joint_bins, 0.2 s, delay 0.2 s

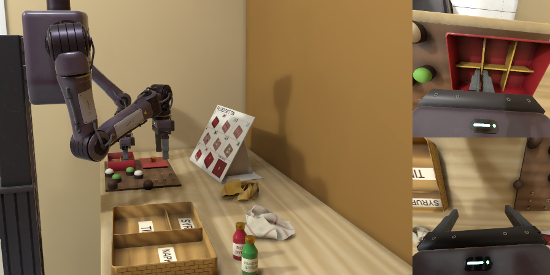R joints 5 -7 -40 103 -5 -112 46, 372 52 184, 0 0 -100, 0 100 0, 110. L joints 16 83 -61 83 -44 -2 83, 297 544 34, 0 0 -100, 8 100 0, 6. Torso joints 851. Base. Camera 58 -1581 573, 28 94 -20, 96 -28 -1

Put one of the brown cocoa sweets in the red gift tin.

128 128 128 128 128 128 128 255 128 132 128 132 128 129 130 56 128 128 128 128
